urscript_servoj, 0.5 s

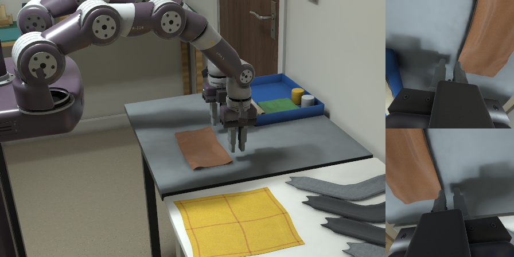R joints -10 67 15 56 1 45 -81, 559 -100 41, -5 0 -100, 100 0 -5, 19. L joints -11 66 19 51 1 46 -80, 560 87 42, -5 0 -100, -100 0 5, 19. Torso joints 772. Base. Camera 127 -1410 766, 20 88 -43, 97 -25 -5
servoj([-0.1721, 1.1707, 0.2684, 0.9693, 0.0185, 0.7818, -1.4144]) # right
rq_move(205) # right
servoj([-0.1965, 1.1502, 0.3364, 0.8958, 0.0175, 0.8016, -1.3914]) # left
rq_move(202) # left
set_torso([0.772])
set_base([0.000, 0.000, 0.0000])

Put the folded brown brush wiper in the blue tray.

servoj([-0.1528, 1.1090, 0.2918, 1.0248, 0.0188, 0.7614, -1.4306]) # right
servoj([-0.2043, 1.0973, 0.3589, 0.9420, 0.0192, 0.7786, -1.2764]) # left
